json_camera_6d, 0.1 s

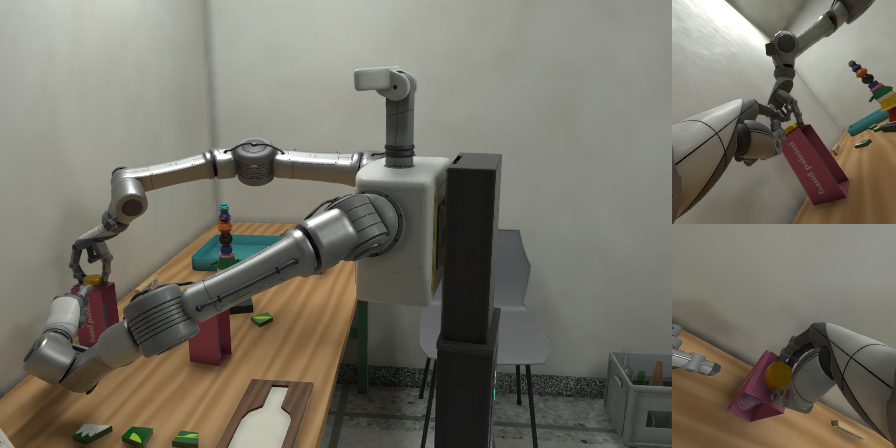R -609 135 1597, 0 97 25, -98 -6 20, 39, tips 14 22 134, 26 78 135, 8 77 135, -11 47 60. L -589 217 1482, -13 27 96, 11 96 -26, 0, tips 27 -85 102, 31 -119 131, 5 -44 70, -11 -40 64. Base. Camera 1494, -1 -97 -26
{"right": {"position": [-0.609, 0.135, 1.597], "rotation": [-0.206, 0.248, -0.946, -0.979, -0.057, 0.198], "gripper": 0.039, "thumb": [0.014, 0.022, 0.134], "index": [0.026, 0.078, 0.135], "middle": [0.008, 0.077, 0.135], "ring": [-0.011, 0.047, 0.060]}, "left": {"position": [-0.589, 0.217, 1.482], "rotation": [0.986, -0.068, 0.150, 0.105, 0.961, -0.255], "gripper": 0.000, "thumb": [0.027, -0.085, 0.102], "index": [0.031, -0.119, 0.131], "middle": [0.005, -0.044, 0.070], "ring": [-0.011, -0.040, 0.064]}, "base": [0.000, 0.000, 0.000]}

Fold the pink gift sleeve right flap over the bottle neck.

{"right": {"position": [-0.609, 0.147, 1.600], "rotation": [-0.205, 0.253, -0.946, -0.979, -0.050, 0.199], "gripper": 0.024, "thumb": [0.016, 0.061, 0.120], "index": [0.023, 0.057, 0.129], "middle": [0.007, 0.059, 0.129], "ring": [-0.011, 0.047, 0.060]}, "left": {"position": [-0.590, 0.218, 1.482], "rotation": [0.986, -0.070, 0.150, 0.107, 0.961, -0.255], "gripper": 0.000, "thumb": [0.027, -0.085, 0.102], "index": [0.031, -0.118, 0.131], "middle": [0.006, -0.044, 0.069], "ring": [-0.011, -0.040, 0.063]}, "base": [0.000, 0.000, 0.000]}
